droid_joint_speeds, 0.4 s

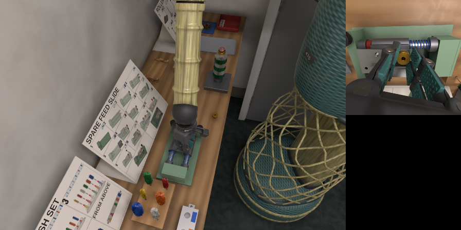R joints 118 -7 34 103 -58 -32 116, 635 118 99, 0 1 -100, 64 77 0, 23. Torso joints 767. Base. Camera 694 617 1021, -2 -58 -82, -99 11 -5

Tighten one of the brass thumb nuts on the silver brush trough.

[0.12, -0.20, -0.18, 0.00, 0.44, 0.19, 1.10, 0.88, 0.000, 0.000, 0.000, 0.000]
